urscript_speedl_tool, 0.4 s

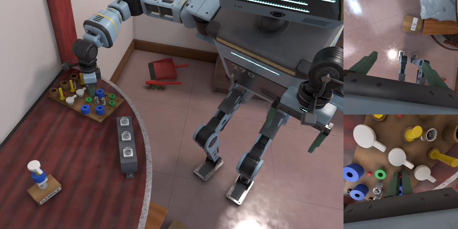R -275 782 894, 0 100 0, -30 0 95, 8. L 349 508 465, 0 100 0, -77 0 63, 110. Base. Camera 805, 6 70 71, 100 -9 0

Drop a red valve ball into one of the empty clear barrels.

speedl(in_tool([-0.001, -0.013, -0.162, 0.00, 0.00, 0.00]), a=5) # right
rq_move(241) # right
speedl(in_tool([0.000, 0.000, 0.000, 0.00, 0.00, 0.00]), a=5) # left
rq_move(0) # left
set_base([0.000, 0.000, 0.000])
